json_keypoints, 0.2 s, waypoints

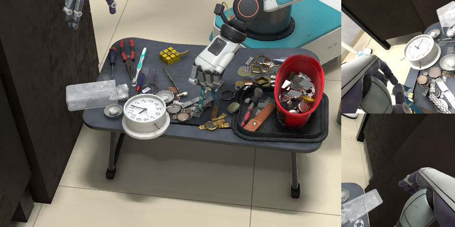R 624 3 232, 0 0 -100, 100 0 0, 93, tips 15 -10 122, 21 103 119, 4 105 123, -13 105 119, -28 101 98. L 471 281 110, 2 0 -100, -100 -6 -2, 1, tips 18 -33 104, 18 -65 105, 7 -32 70, -8 -28 64, -17 -31 57. Camera 1130 1099 984, -41 -61 -68, -81 58 -4
{"right": {"points": [624.6, 2.7, 352.2, 567.8, 2.5, 232.3, 680.9, 2.6, 232.1], "thumb": [14.8, -9.7, 122.0], "index": [21.3, 103.4, 119.1], "middle": [3.9, 105.1, 122.9], "ring": [-12.6, 105.4, 119.5], "little": [-28.4, 101.5, 98.4]}, "left": {"points": [469.1, 281.3, 229.6, 461.0, 280.6, 109.4, 481.9, 281.8, 109.8], "thumb": [17.8, -32.7, 104.3], "index": [17.8, -65.0, 105.1], "middle": [6.6, -32.3, 69.8], "ring": [-7.8, -28.3, 64.1], "little": [-17.1, -31.1, 56.6]}}

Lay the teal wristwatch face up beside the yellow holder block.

{"right": {"points": [624.7, 2.6, 352.1, 568.1, 2.4, 232.2, 681.2, 2.6, 232.1]}, "left": {"points": [446.7, 263.1, 229.6, 438.9, 262.6, 109.4, 458.9, 263.1, 109.8], "thumb": [18.7, -44.6, 98.1], "index": [19.9, -53.2, 99.2], "middle": [6.6, -31.6, 70.5], "ring": [-7.9, -28.4, 62.5], "little": [-16.6, -31.1, 57.3]}}
